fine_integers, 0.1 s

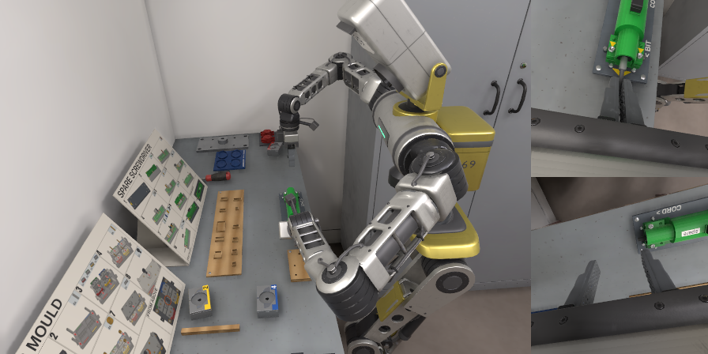R 352 -287 132, 0 0 -100, -9 100 0, 55. L 336 6 35, 6 -70 -71, -100 -9 0, 4. Base. Camera 332 850 758, 9 -85 -52, -100 -6 -7
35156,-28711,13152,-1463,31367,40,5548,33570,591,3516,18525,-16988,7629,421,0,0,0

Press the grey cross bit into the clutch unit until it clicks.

35160,-28713,13130,-1466,31370,40,5548,33576,600,3519,18526,-16975,7633,0,-1,3,-1
